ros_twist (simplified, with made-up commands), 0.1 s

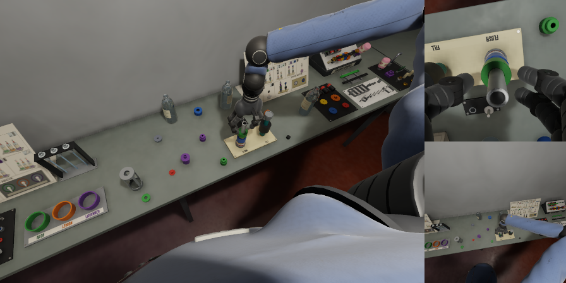R 591 -363 155, -1 1 -100, 14 99 1, 53, tips 0 -39 177, 15 37 178, -15 37 179. Base. Head -21 57. Camera 123 -33 887, 51 -19 -84, -36 -93 0

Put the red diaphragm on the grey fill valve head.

twist: {linear: {x: -0.004, y: 0.001, z: 0.165}, angular: {x: 0.00, y: 0.00, z: 0.00}}
gripper: {position: 0.053}
thumb: {thumb_x: 0.000, thumb_y: 0.000, thumb_z: 0.000}
index: {index_x: 0.000, index_y: 0.000, index_z: 0.000}
middle: {middle_x: 0.000, middle_y: 0.000, middle_z: 0.000}
cmd_vel: {linear: {x: 0.000, y: 0.000}, angular: {z: 0.00}}
head: {pan: 0.00, tilt: 0.00}
